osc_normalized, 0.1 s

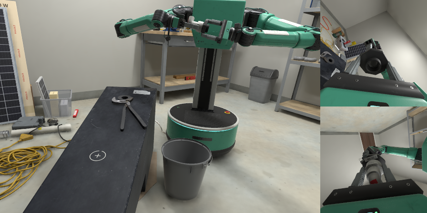R 461 -122 915, 8 98 -15, -100 9 3, 51. L 465 -75 912, -8 -99 15, -54 17 83, 76. Camera 1643 -118 874, -93 -14 -33, -16 98 6

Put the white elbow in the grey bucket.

[0.000, 0.000, -0.001, -0.011, -0.278, 0.042, 0.25, 0.001, -0.002, 0.003, -0.004, 0.017, -0.011, -0.22]
